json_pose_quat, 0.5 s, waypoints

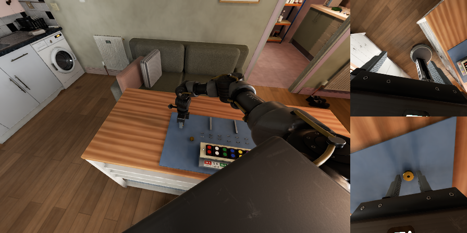R 565 -332 31, 0 0 -100, 75 -66 0, 41. L 463 432 568, 0 0 -100, 0 -100 0, 110. Base. Head -29 50. Camera 118 -37 740, 57 -31 -76, -48 -88 0
{"right": {"position": [0.565, -0.332, 0.031], "rotation": [0.001, -0.912, -0.411, 0.000], "gripper": 0.041}, "left": {"position": [0.463, 0.432, 0.568], "rotation": [0.000, 1.000, 0.000, 0.000], "gripper": 0.110}, "base": [0.000, 0.000, 0.000], "head": [-0.499, 0.870]}

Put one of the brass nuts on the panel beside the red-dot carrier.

{"right": {"gripper": 0.001}}
